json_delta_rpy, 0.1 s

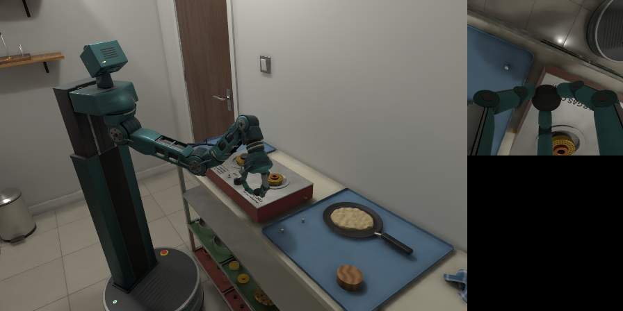R 657 49 156, 0 0 -100, -81 59 0, 32, tips 0 -23 152, 23 13 152, -21 12 152. Base. Camera 1087 -794 789, -47 76 -46, 87 50 -7

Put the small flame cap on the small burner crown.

{"arm": {"position": {"x": -1.9, "y": 21.9, "z": -1.2}, "rotation": {"roll": -0.3, "pitch": 0.0, "yaw": 1.5}, "grip": 0.12}}
